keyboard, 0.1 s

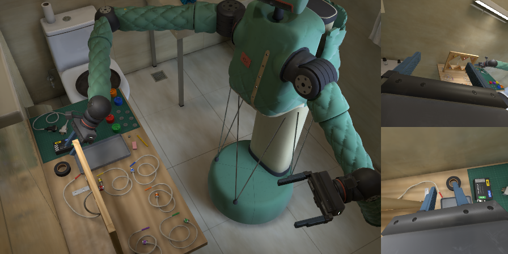R -461 1198 896, -60 70 -38, -53 0 85, 40. L 260 889 491, -97 7 -22, -22 -6 97, 110. Camera 1343, 0 77 64, 100 0 0

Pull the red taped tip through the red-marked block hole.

R> d5 r12 w7
